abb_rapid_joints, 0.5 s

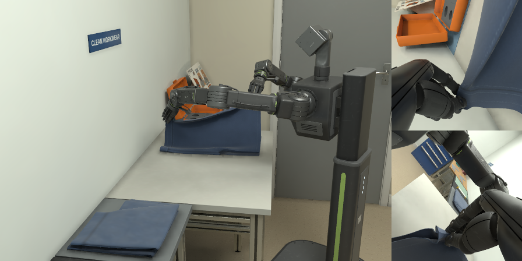R joints 77 35 -57 122 112 -62 -34, 349 34 246, 7 39 -92, -41 85 33, 0, tips 12 31 105, 18 41 105, 4 41 105, -11 38 103, -23 40 92. L joints 102 38 -112 64 111 -34 -56, 724 242 132, 48 25 -84, -44 90 2, 0, tips 15 -40 103, 18 -49 106, 3 -38 105, -11 -38 103, -24 -40 92. Torso joints 650. Base. Camera -553 1712 706, 57 -76 -31, -80 -60 -2
T_ROB_R: MoveAbsJ [77.0,35.4,-57.1,122.0,112.3,-61.8,-34.2], vmax, fine, tool0;
T_ROB_R: g_MoveTo 0.0;
T_ROB_R: Set_thumb [11.8,31.2,104.8];
T_ROB_R: Set_index [18.2,41.2,105.2];
T_ROB_R: Set_middle [4.0,41.4,105.5];
T_ROB_R: Set_ring [-10.5,38.2,102.6];
T_ROB_R: Set_little [-22.7,39.8,92.0];
T_ROB_L: MoveAbsJ [101.6,37.5,-112.5,63.7,110.8,-33.5,-55.7], vmax, fine, tool0;
T_ROB_L: g_MoveTo 0.0;
T_ROB_L: Set_thumb [14.8,-40.4,102.8];
T_ROB_L: Set_index [18.3,-49.0,105.5];
T_ROB_L: Set_middle [3.2,-37.9,105.1];
T_ROB_L: Set_ring [-10.5,-38.0,102.6];
T_ROB_L: Set_little [-23.6,-40.0,92.0];
Set_torso [649.5];
Set_base [0.0,0.0,0.0];

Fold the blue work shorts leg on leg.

T_ROB_R: MoveAbsJ [64.2,45.1,-52.2,116.0,122.6,-68.4,-53.2], vmax, fine, tool0;
T_ROB_R: Set_thumb [17.9,70.0,81.6];
T_ROB_R: Set_index [14.8,19.7,93.0];
T_ROB_R: Set_middle [4.3,31.3,98.5];
T_ROB_R: Set_ring [-10.5,38.1,102.6];
T_ROB_R: Set_little [-22.6,39.8,92.0];
T_ROB_L: MoveAbsJ [98.5,31.5,-113.4,58.6,108.7,-32.8,-53.8], vmax, fine, tool0;
T_ROB_L: Set_thumb [18.3,-70.2,83.0];
T_ROB_L: Set_index [16.3,-27.9,95.4];
T_ROB_L: Set_middle [5.1,-28.3,98.9];
T_ROB_L: Set_little [-23.4,-40.6,92.0];
